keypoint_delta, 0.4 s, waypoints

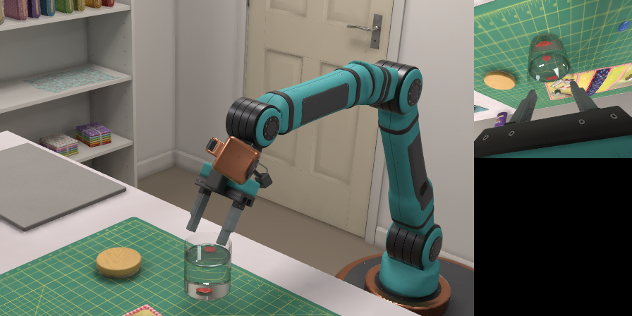R -30 650 1187, -35 84 -42, 76 0 -65, 65. Camera 783, 1 39 92, 100 -4 0

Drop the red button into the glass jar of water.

R517435520500499499500499499
